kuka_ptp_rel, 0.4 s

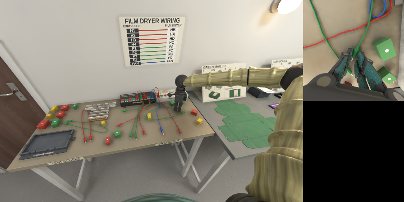R joints 120 59 45 106 100 71 -16, 703 -408 26, -2 -2 -100, 81 -59 0, 18. Torso joints 599. Base. Head -17 38. Camera 133 -26 610, 75 -23 -61, -29 -96 0

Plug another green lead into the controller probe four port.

PTP_REL {A1 0.92, A2 -0.08, A3 0.28, A4 0.04, A5 0.69, A6 0.95, A7 -0.07}
GRIP(17.8)
